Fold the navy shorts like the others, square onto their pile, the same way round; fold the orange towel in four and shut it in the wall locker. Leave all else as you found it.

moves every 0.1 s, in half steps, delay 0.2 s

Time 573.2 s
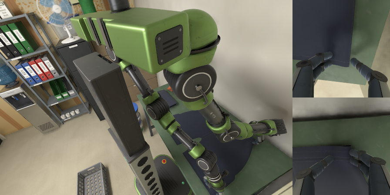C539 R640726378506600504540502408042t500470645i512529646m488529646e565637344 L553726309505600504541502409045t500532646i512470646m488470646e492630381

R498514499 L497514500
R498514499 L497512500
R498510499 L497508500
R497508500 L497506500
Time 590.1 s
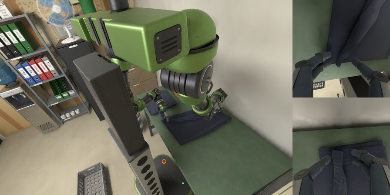C539 R612724454528596505538494408050t500466645i512533646m488533646e553634374 L502724442512595470543468416050t500534646i512467647m488467646e443647406

R498462503 L497462500
R496458502 L497458500
R497458500 L499458502
R498460499 L499462502
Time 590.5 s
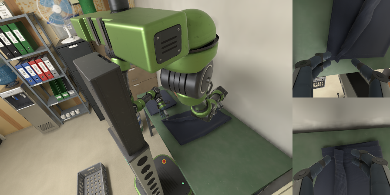C539 R612718454528596505538494408050t500466645i512533646m488533646e551636372 L502717442512595470543468416050t500534646i512467647m488467646e442646404

R498464499 L500466500
R498472499 L498472499
R498478499 L498480499
L498488499
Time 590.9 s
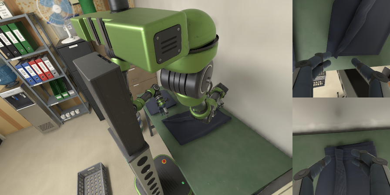C539 R612712454528596505538494408050t500466645i512533646m488533646e550637371 L502712443512595470543468416050t500534646i512467647m488467646e442646403

hold
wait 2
R495498496t500492500i500509500m500509500
R492498494500500503500t500488500i500513500m500513500
R483500490502498504500t500489500i500511500m500511500
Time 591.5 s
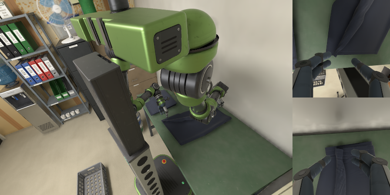C539 R612710454528596505538494408050t500466645i512533646m488533646e549637370 L502710443512595470543468416050t500534646i512467647m488467646e442646403

R475500484504498508500
R464502478507496510500
R456504475509496514500 L500498497
R452508475510494517500
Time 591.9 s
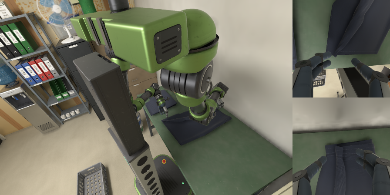C539 R610710453526596506539495408074t500454645i512544647m488545647e548639368 L502710443512595470543468416050t500534646i512467647m488467646e442646403

R452510475511494518500
R456510475511494518500
R458512476511494518500
R461514479511494518500
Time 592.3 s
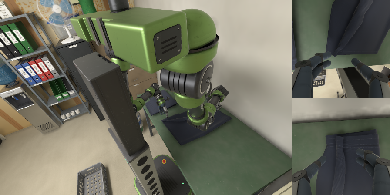C539 R601712449515598513542505409075t500454645i512545647m488545647e543642361 L502710443512595470543468416050t500534646i512467647m488467646e442646403

R466516482511494518500
R470516483510494520500
R475518487510494520500
R480518490510494517500
